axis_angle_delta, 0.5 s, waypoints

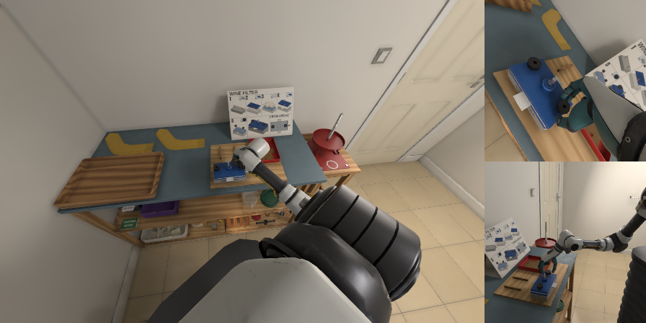R 449 -389 895, -1 -1 -100, 99 -11 -1, 37, tips 15 21 124, 23 73 125, 6 73 125, -10 40 65, -22 39 59. Base. Head -41 50. Camera 49 -56 1539, 49 -42 -77, -65 -76 0

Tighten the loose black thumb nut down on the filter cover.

position: 0.0 0.1 0.2; rotation: 0.02 0.00 1.00 52.9; gripper: 3.7; thumb: 0.0 0.0 0.0; index: 0.0 0.0 0.0; middle: 0.0 0.0 0.0; ring: 0.0 0.0 0.1; little: 0.0 0.0 0.0
base: 0.0 0.0 0.0
